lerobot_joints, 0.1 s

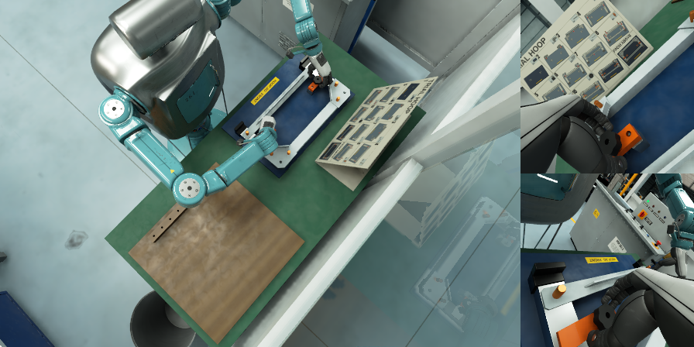R joints 90 18 -98 94 107 -51 -45, 404 43 75, 0 0 -100, -35 94 0, 43, tips 15 18 124, 21 75 125, 4 76 126. L joints 92 83 -103 124 51 -47 49, 449 350 76, -1 0 -100, -99 12 1, 42, tips 15 -18 124, 21 -75 126, 4 -76 125. Torso joints 286. Base. Camera 618 -323 1201, -12 19 -97, 83 56 0
{"right_j1.pos": 90.5, "right_j2.pos": 18.3, "right_j3.pos": -97.8, "right_j4.pos": 93.6, "right_j5.pos": 107.4, "right_j6.pos": -51.3, "right_j7.pos": -44.9, "right_grip.pos": 44, "right_thumb_x.pos": 14.9, "right_thumb_y.pos": 17.7, "right_thumb_z.pos": 124.2, "right_index_x.pos": 21.5, "right_index_y.pos": 75.2, "right_index_z.pos": 125.0, "right_middle_x.pos": 4.5, "right_middle_y.pos": 75.6, "right_middle_z.pos": 125.5, "left_j1.pos": 92.2, "left_j2.pos": 83.4, "left_j3.pos": -103.1, "left_j4.pos": 124.1, "left_j5.pos": 50.5, "left_j6.pos": -47.2, "left_j7.pos": 49.5, "left_grip.pos": 44, "left_thumb_x.pos": 15.4, "left_thumb_y.pos": -18.4, "left_thumb_z.pos": 123.8, "left_index_x.pos": 21.3, "left_index_y.pos": -75.5, "left_index_z.pos": 125.6, "left_middle_x.pos": 3.9, "left_middle_y.pos": -75.8, "left_middle_z.pos": 125.5, "t1.pos": 286.1, "forward.pos": 0.0, "left.pos": 0.0, "turn_left.pos": 0.0}

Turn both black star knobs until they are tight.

{"right_j1.pos": 87.6, "right_j2.pos": 11.2, "right_j3.pos": -93.0, "right_j4.pos": 80.4, "right_j5.pos": 115.7, "right_j6.pos": -69.1, "right_j7.pos": -72.4, "right_grip.pos": 45, "right_thumb_x.pos": 15.0, "right_thumb_y.pos": 17.4, "right_thumb_z.pos": 124.2, "right_index_x.pos": 21.4, "right_index_y.pos": 75.0, "right_index_z.pos": 125.0, "right_middle_x.pos": 4.5, "right_middle_y.pos": 75.5, "right_middle_z.pos": 125.6, "left_j1.pos": 90.7, "left_j2.pos": 77.8, "left_j3.pos": -101.9, "left_j4.pos": 127.9, "left_j5.pos": 39.3, "left_j6.pos": -65.9, "left_j7.pos": 80.7, "left_grip.pos": 44, "left_thumb_x.pos": 15.4, "left_thumb_y.pos": -18.3, "left_thumb_z.pos": 123.8, "left_index_x.pos": 21.2, "left_index_y.pos": -75.9, "left_index_z.pos": 125.8, "left_middle_x.pos": 3.9, "left_middle_y.pos": -75.6, "left_middle_z.pos": 125.4, "t1.pos": 286.0, "forward.pos": 0.0, "left.pos": 0.0, "turn_left.pos": 0.0}
